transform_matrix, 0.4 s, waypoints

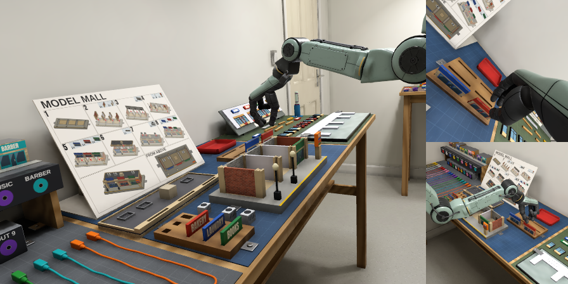R 607 -426 102, -6 -25 -97, 94 -34 3, 14, tips 19 39 149, 31 73 150, 9 73 150, -13 49 80. Base. Camera 523 670 281, 24 -95 -21, -97 -23 -10
matrix: 0.339 0.939 -0.058 0.607 0.906 -0.343 -0.250 -0.426 -0.255 0.032 -0.966 0.102; gripper: 0.014; thumb: 0.019 0.039 0.149; index: 0.031 0.073 0.150; middle: 0.009 0.073 0.150; ring: -0.013 0.049 0.080
base: 0.000 0.000 0.000

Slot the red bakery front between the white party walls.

matrix: 0.335 0.941 -0.044 0.608 0.907 -0.335 -0.257 -0.432 -0.257 0.046 -0.965 0.058; ring: -0.014 0.049 0.079
